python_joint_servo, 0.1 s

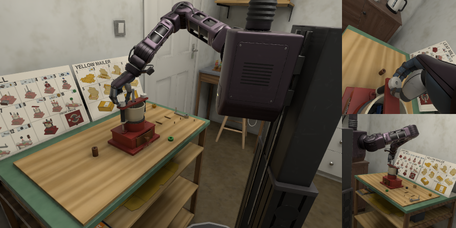R joints 118 40 -135 120 62 -28 56, 471 -75 217, 0 1 -100, 75 66 0, 18, tips 10 23 104, 20 54 105, 5 54 105, -8 36 47, -18 35 43. Torso joints 720. Base. Camera 150 594 523, 17 -89 -43, -98 -21 5
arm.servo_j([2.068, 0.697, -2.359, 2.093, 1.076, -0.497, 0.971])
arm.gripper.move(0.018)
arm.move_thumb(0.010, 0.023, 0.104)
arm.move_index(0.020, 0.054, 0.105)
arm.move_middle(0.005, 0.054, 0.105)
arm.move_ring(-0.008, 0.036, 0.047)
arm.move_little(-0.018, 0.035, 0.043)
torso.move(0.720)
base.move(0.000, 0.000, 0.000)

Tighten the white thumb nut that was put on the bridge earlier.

arm.servo_j([2.061, 0.699, -2.347, 2.099, 1.057, -0.520, 1.003])
arm.gripper.move(0.003)
arm.move_thumb(0.023, 0.047, 0.096)
arm.move_index(0.018, 0.042, 0.101)
arm.move_middle(0.004, 0.043, 0.100)
arm.move_ring(-0.009, 0.035, 0.047)
